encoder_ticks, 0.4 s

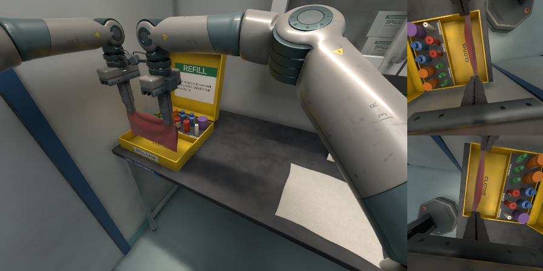R joints 116 -3 -105 65 -60 88 5, 636 104 178, 0 0 -100, 86 -52 0, 2. L joints 118 28 -115 65 -63 90 91, 731 261 178, 0 -1 -100, -86 52 -1, 2. Torso joints 537. Base. Head -2 36. Camera 144 -1 478, 81 -3 -59, -4 -100 0
3373,2014,857,2783,1369,3050,2102,2,3389,2366,734,2790,1330,3071,3079,2,537,0,0,2048,2024,2458

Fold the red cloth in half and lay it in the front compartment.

3396,2003,874,2843,1385,3038,2171,0,3428,2439,731,2907,1324,3071,3117,0,537,0,0,2048,2024,2458
